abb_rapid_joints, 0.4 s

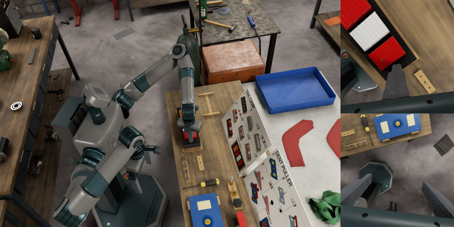R joints 148 48 -101 100 -44 115 -122, 417 -299 446, 0 0 -100, 0 -100 0, 128. L joints 125 36 -125 125 107 -65 160, 486 174 82, 0 -1 -100, 99 -11 0, 0. Torso joints 628. Base. Camera 805 -856 1541, -25 62 -75, 96 26 -11
T_ROB_R: MoveAbsJ [148.3,48.3,-100.7,99.8,-44.5,115.0,-121.8], vmax, fine, tool0;
T_ROB_R: g_MoveTo 128.0;
T_ROB_L: MoveAbsJ [124.9,35.9,-124.8,124.7,107.2,-64.6,159.9], vmax, fine, tool0;
T_ROB_L: g_MoveTo 0.0;
Set_torso [627.7];
Set_base [0.0,0.0,0.0];

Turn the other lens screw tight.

T_ROB_R: MoveAbsJ [148.2,48.2,-100.8,99.7,-44.6,114.9,-121.8], vmax, fine, tool0;
T_ROB_L: MoveAbsJ [118.2,38.7,-117.5,124.9,103.2,-70.3,132.5], vmax, fine, tool0;
